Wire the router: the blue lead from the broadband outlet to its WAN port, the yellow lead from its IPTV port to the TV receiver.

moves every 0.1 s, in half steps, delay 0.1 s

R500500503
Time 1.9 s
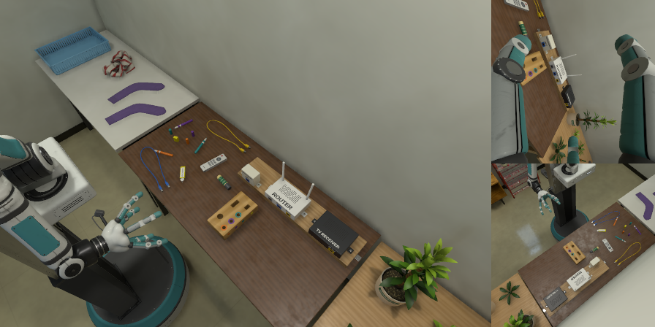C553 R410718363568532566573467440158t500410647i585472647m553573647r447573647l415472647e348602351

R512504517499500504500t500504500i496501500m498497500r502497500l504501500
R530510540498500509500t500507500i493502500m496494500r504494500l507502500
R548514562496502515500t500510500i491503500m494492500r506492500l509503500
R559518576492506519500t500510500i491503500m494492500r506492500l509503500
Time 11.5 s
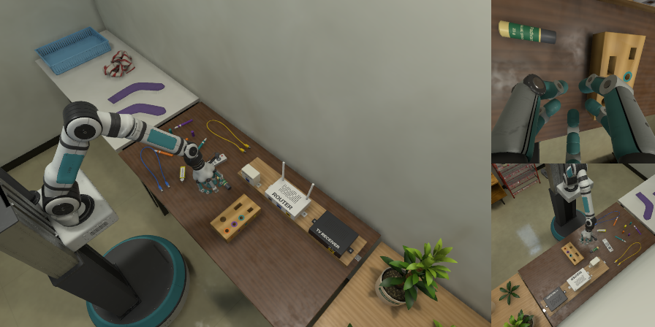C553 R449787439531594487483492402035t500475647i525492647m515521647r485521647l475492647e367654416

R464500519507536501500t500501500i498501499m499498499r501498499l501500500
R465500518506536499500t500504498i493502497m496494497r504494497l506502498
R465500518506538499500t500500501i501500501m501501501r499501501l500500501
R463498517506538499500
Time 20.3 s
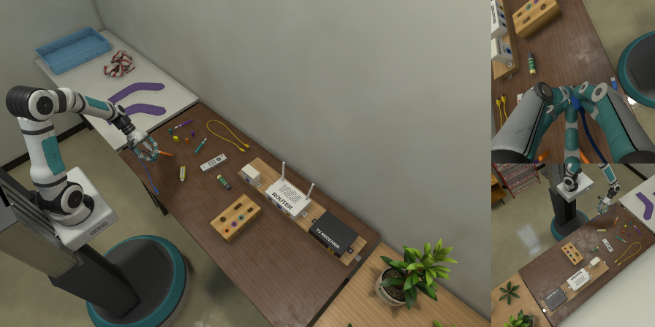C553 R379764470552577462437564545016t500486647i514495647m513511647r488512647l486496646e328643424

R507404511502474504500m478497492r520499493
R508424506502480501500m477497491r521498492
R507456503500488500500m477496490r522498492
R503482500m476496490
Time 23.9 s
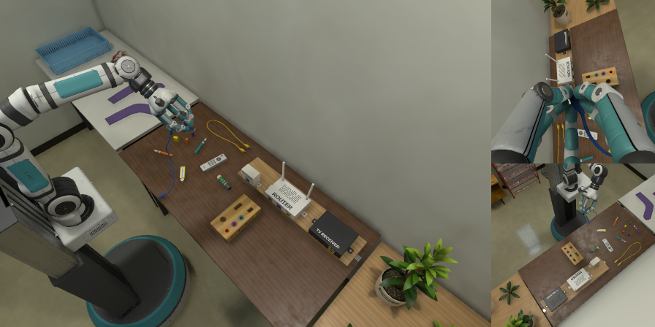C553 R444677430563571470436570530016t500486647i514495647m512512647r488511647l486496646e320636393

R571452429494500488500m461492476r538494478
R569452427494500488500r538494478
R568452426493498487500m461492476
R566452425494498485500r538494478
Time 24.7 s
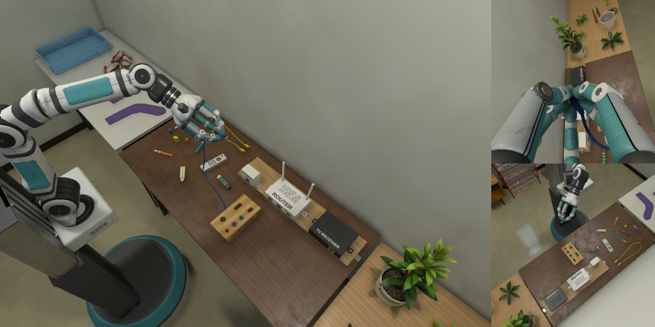C553 R475657400575556466449583523015t500486647i514495647m512510647r488510647l486496646e330637395

R559448424491500482500
R557448423492500481500
R556448422492500481500
R554452418492502481500r539493478
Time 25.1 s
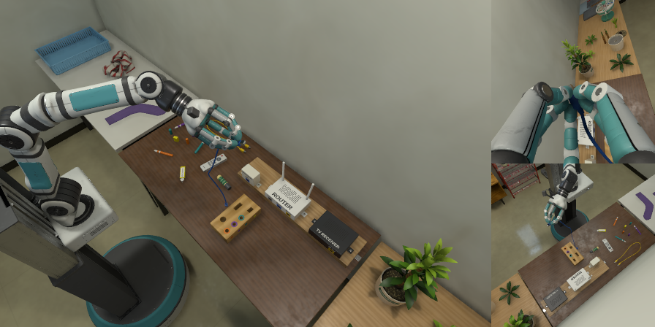C553 R488645383581545463459589518014t500486647i514495647m511510647r488510647l486495646e338638395

R554458415491502482500
R550472409493504484500
R546492408494506488500m461492475
R532526413
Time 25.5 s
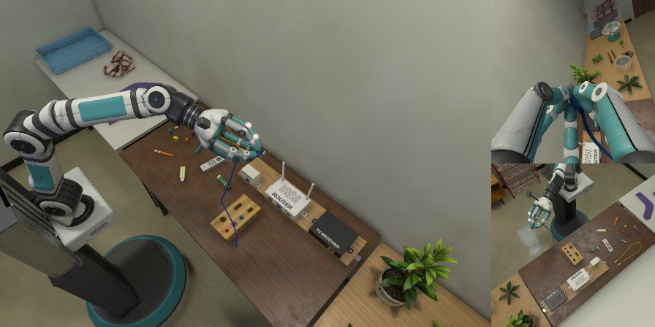C553 R500637365586532460471595513014t500486647i514495647m512509647r488509647l486495646e348641392

R516560426500504500500r538494478
R496584448503504505500
R482596468505502509500
R475602483506498512500
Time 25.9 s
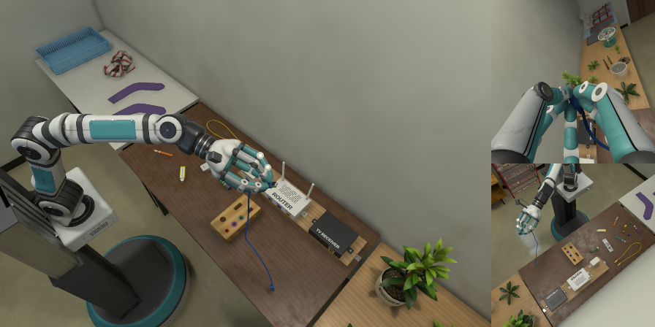C553 R505648349584532457471595514014t500486647i514495647m512509646r489509646l486495646e352642389

R473604489506498512500
R474606494506496512500r538495478
R474606500506496512500
R475604505506494512500
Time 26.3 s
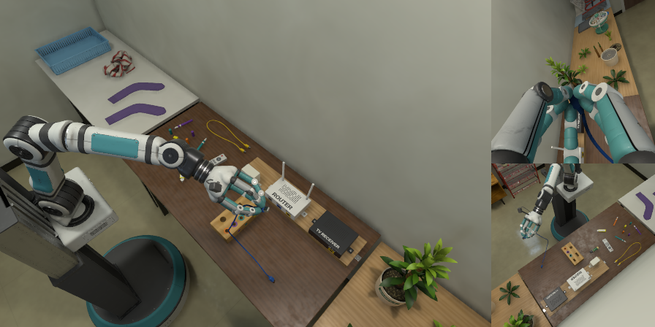C553 R500671346582541460463591517014t500486647i514495647m512509646r489509646l486495646e348641388

R478600508507492511500
R481584508505492509500m461492476
R485562509502492507500r537495478
R492530507
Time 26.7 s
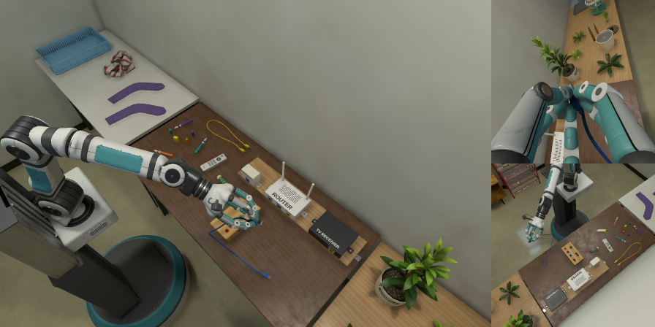C553 R495692348580548466455587519014t500486647i514495647m512509646r489509646l486495646e347641388

hold
hold
hold
Rr537496479
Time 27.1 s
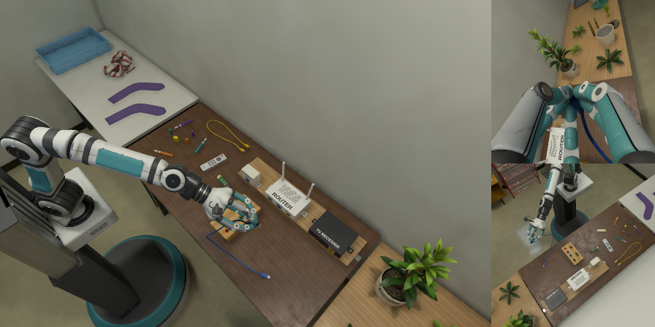C553 R495697348581550468454587518014t500486647i514495647m512509646r489509646l486495646e347641388

R496498502
R495498503
Rm462493476
hold
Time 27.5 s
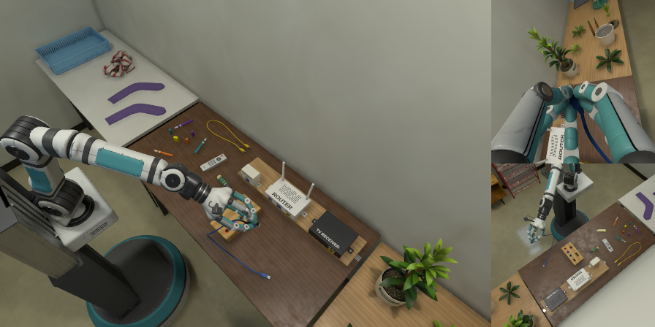C553 R494697349581550468454587518014t500486647i514495647m512509646r489509646l486495646e347641388

hold
R495522506502496501500
R490550512503492503500
R485578519502484504500
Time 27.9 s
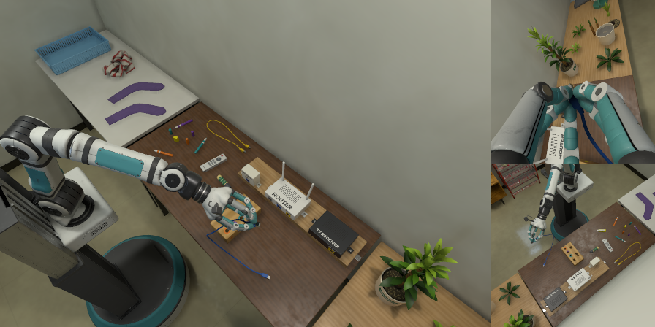C553 R494698349581550469453587518013t500486647i514495647m512509646r488509646l486495646e347641388

R484594526500478503500
R484600533500474500500r537497480
R484600541500474500500
R484598549500474500500
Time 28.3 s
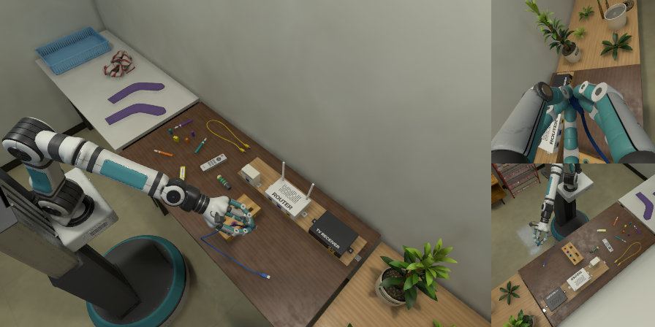C553 R491717355583552481450586511013t500486647i514495647m512509646r488509646l486495646e349642386

R486596556500474500500
R486592561502474501500
R487588567500474503500
R486584571499476504500
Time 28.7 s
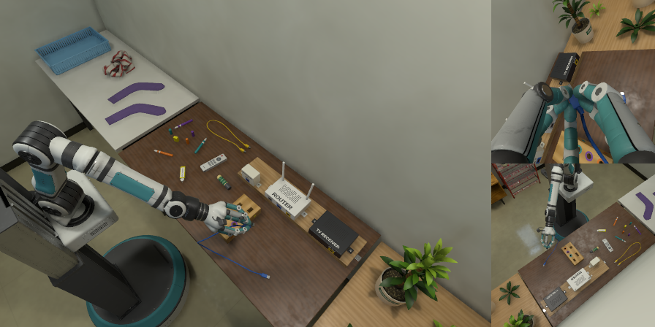C553 R489738367585552497448585501013t500486647i514495647m512509646r488509646l486495646e355644385

R488578575502478504500
R490572579502476504500
R490568582499476504500
R488566585499476504500
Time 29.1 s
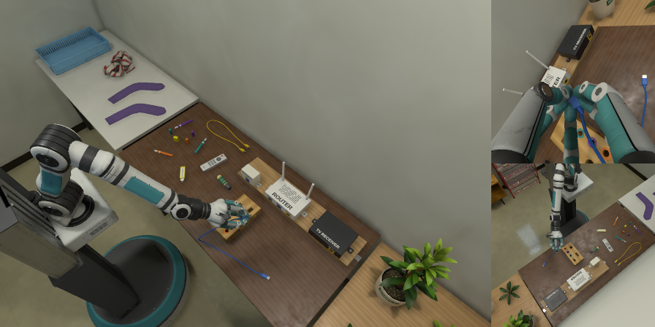C553 R487755383583554512446584492013t500486647i514495647m512509646r488509646l486495646e364648386

R489564586500478503500m462493477r537498481
R488562588500478503500
R487558590499476502500
R485554591500476500500
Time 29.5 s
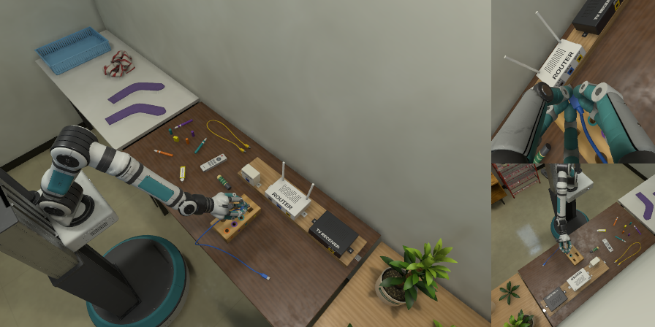C553 R485770402578557525446582483014t500486647i514495647m512509646r488509646l486495646e373654390

R484552593500476500500
R483550594502478501500m462494477r536498481
R483548594500478500500
R483548594501478498500
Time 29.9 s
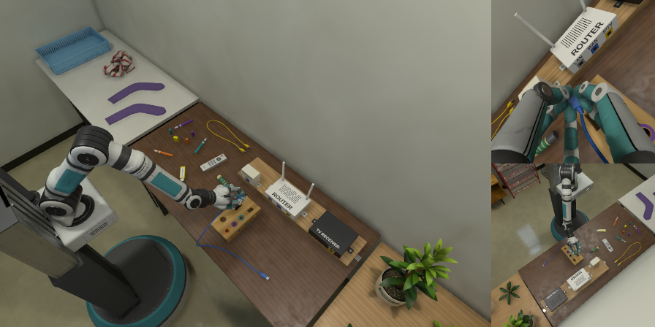C553 R482782423573557538449582473014t500486647i514495647m512509646r488509646l486495646e380660396

R484550593501478498500
R489560584500480500500
R492570573500482500500
R497570554502486501500
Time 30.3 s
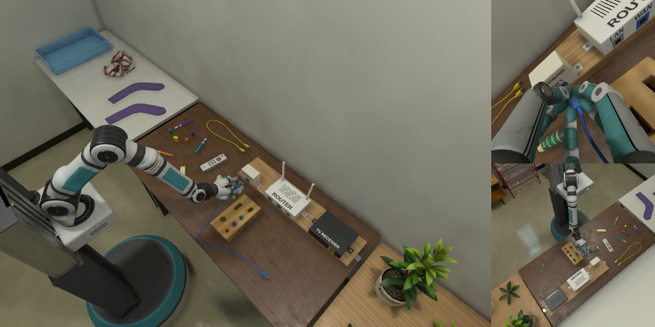C553 R479794443566557549454582466014t500486647i514495647m512509646r488509646l486495646e388669404

R500558531502490501500
R500532513
hold
Rr537498482
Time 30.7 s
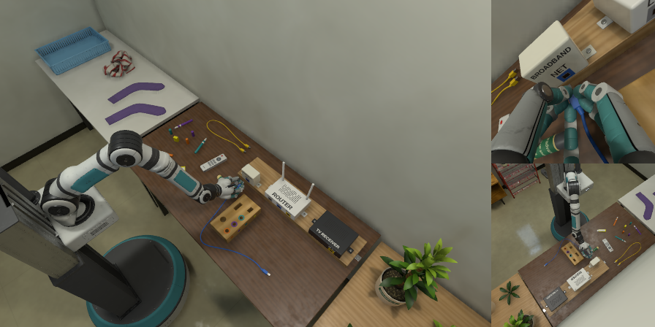C553 R479806451562557554457582462014t500486647i514495647m512509646r488509646l486495646e394679408

hold
hold
Rm462494478
hold
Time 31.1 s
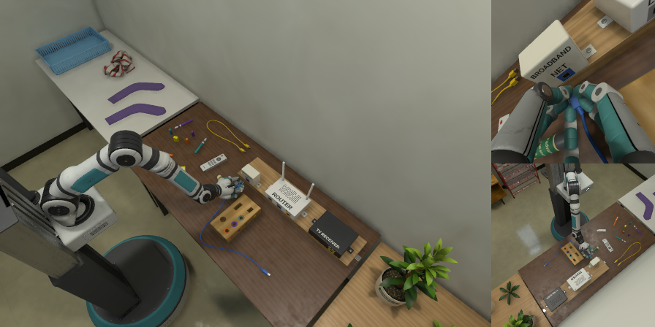C553 R479806451562557554457582463014t500486647i514495647m512509646r488510647l486495646e394679408

hold
R501498498
hold
R498498499
hold
R503500503502498501500
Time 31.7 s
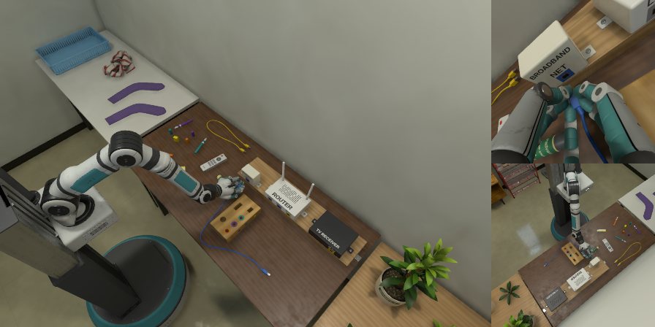C553 R479806451562557554457582463014t500486647i514495647m512509646r488510647l486495646e394679408

R514506509503496505500
R518508509503496505500
R514504511
R508498509
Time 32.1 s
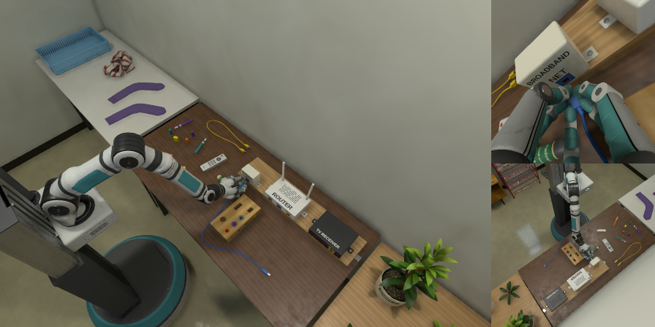C553 R482807453559558556455581463014t500486647i514495647m512509646r488510647l486495646e396682408

R505498507
R505498504
R503496505
R502494504501500498500
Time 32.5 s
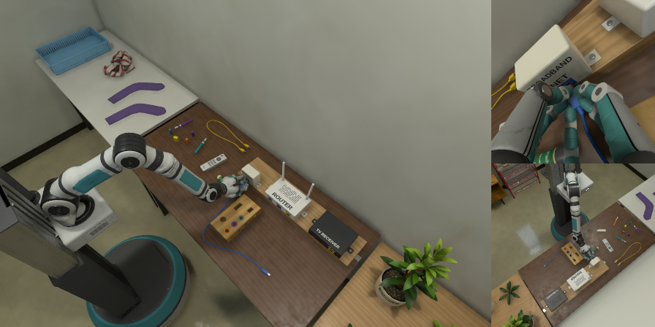C553 R483807455559558556455581463014t500486647i514495647m512509646r488510647l486495646e396683409

R503492503503500497500r537497481
R502492501505500494500m462494478
R503490503506500492500
R503490503508500491500m462494478r537497481
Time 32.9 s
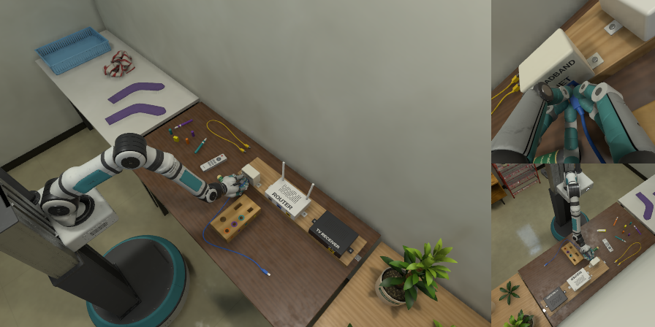C553 R484807455560555557457583465014t500486647i514495647m512510647r488510647l486495646e396683409

R505490504510500490500
R505492504509500492500
hold
Rm462494477r537497480
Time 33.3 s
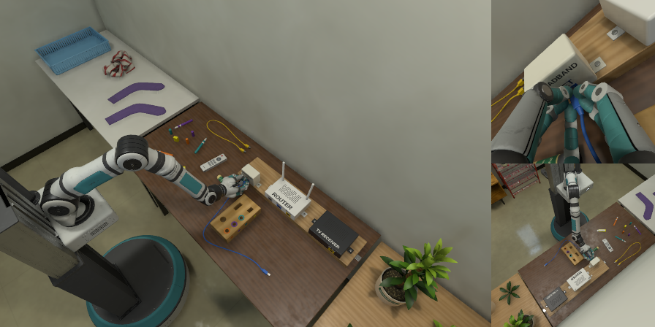C553 R484806456563549560461587469014t500486647i514495647m512510647r488510647l486495646e397685408

hold
hold
R502496504508500491500
R503496505514500483500r538496480
R507496508517500483500
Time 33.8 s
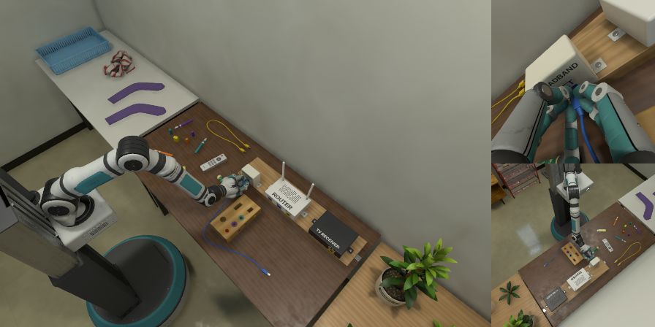C553 R484806456565545562464589472015t500486647i514495647m512510647r488511647l486495646e398686408

R508496509515500484500r538496479
R510498510511500486500r538495479
R514496514509500489500
R517494517
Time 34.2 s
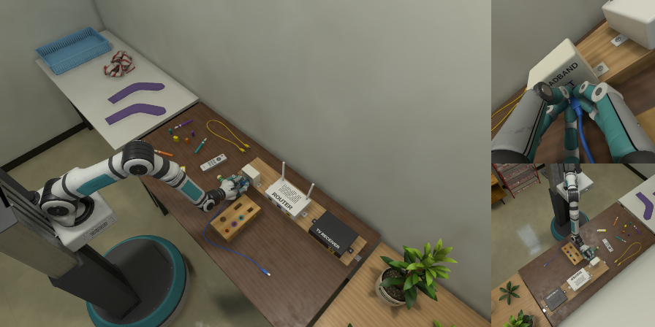C553 R485806457569533565473594480014t500486647i514495647m511509646r488510647l486495646e401692408

R510496513m462494478
Rm463495479
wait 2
R503496505t500503500i496502499m486502496r514501496l503501500
R497496500t500505500i495503499m494504500r506502499l504502500
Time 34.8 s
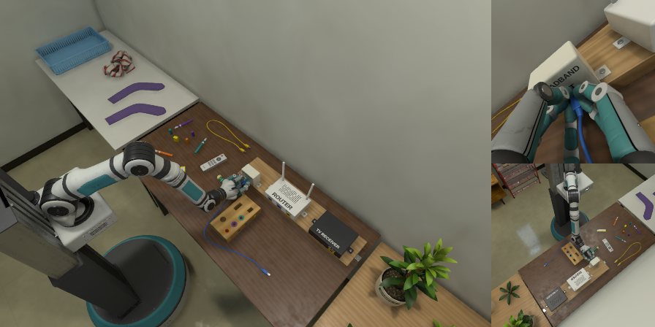C553 R486806457569532565473595481013t500486646i514495647m512508645r488510646l486495646e401693408

R497498497t500505500i495503500m496503501r504502500l505502500
Rt500505500i495502500m496502500r504501500l505502500
R496498499t500506500i493502501m496502500l506501500
Rt500498499i497500500m494498499r506498499l501499499
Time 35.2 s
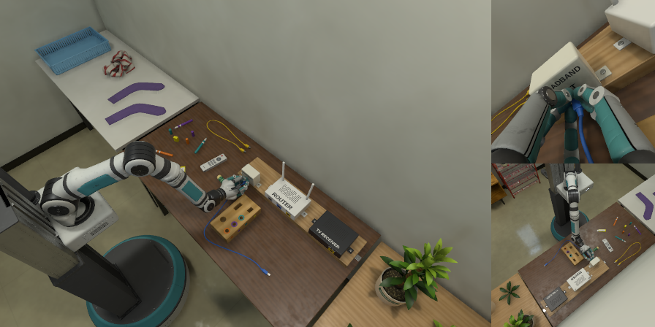C553 R486805457569531565474595482014t500490648i511497648m513511647r487512647l489497648e401693408

R496498499t500493498i505497497m495501499r505500498l495497498
Rt500488500i509496497m497504499r503504498l492496498
R495498496t500489499i511496498m499508498r501508498l490496499
Rt500491499i510497500m500511498r500510498l490497500
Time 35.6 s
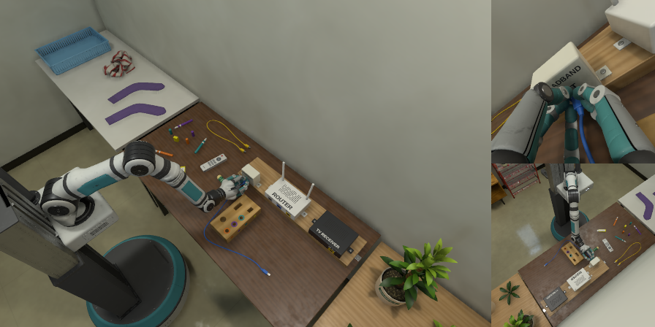C553 R485805457569531565475595482020t500484647i513496647m514512647r487513647l486495646e401692408

R494498495t500495499m499511498r500509498
R494496495m499508499r500507499
R494496495m499505500r499503500
R492494494m501499501r498498501
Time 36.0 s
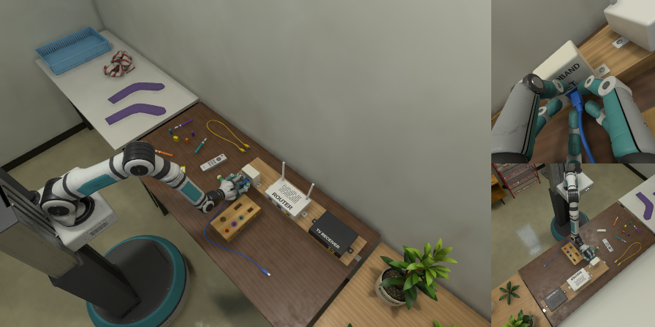C553 R484805456569531565474595482036t500475646i523493646m514523645r487523645l477493646e401692407

R490492490499500502500m501496501
R487488487496500505500m501496501r500497501
R481482482491500508500r500498501
R475478477488500511500
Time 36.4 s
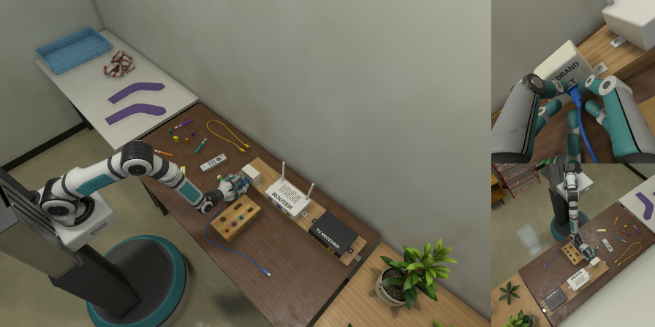C553 R483804454568533565473594480036t500475646i523493647m515522646r485522646l476492646e400689406

R466476469486500514500
R461478466486500514500
R473484476492500509500
hold
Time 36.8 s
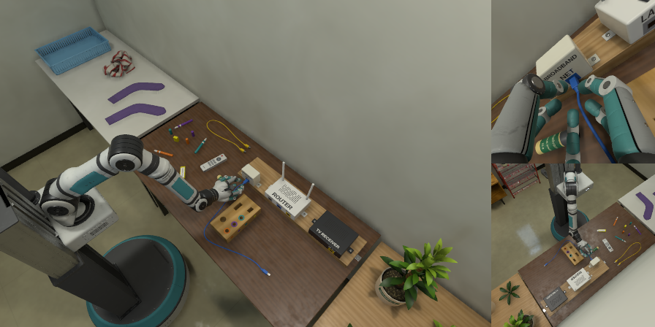C553 R476800448565545561464589472035t500475646i523493647m515521646r485520647l476492646e394678404

hold
hold
hold
hold
